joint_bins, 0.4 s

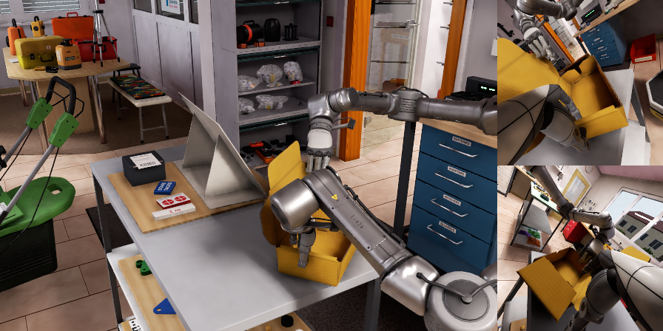R joints 61 61 -44 105 112 -61 -38, 632 -149 133, 6 24 -97, 6 97 24, 71, tips 9 -9 133, 16 110 135, 7 47 80, -11 43 71. L joints 58 38 -37 89 94 -84 -43, 667 101 51, 0 -2 -100, 10 100 -2, 2, tips 17 -36 122, 20 -60 123, 7 -49 67, -11 -47 59. Torso joints 661. Base. Camera 664 1046 692, 13 -91 -39, -99 -13 -2

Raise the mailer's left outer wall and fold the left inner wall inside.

129 114 143 55 169 79 62 177 128 127 128 128 128 128 128 128 128 128 128 128 123 132 128 138 111 142 161 0 129 126 127 129 129 127 128 128 128 128 129 129 128 128 128 128
